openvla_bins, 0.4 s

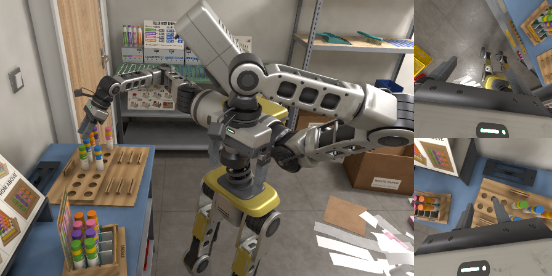R -467 -17 1165, -53 84 13, -54 -45 71, 44. L 55 72 628, -6 87 50, -67 -40 62, 110. Base. Camera 865, 6 -87 -50

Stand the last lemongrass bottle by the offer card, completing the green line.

98 126 200 126 152 141 101 128 128 128 128 128 128 255 128 128 128
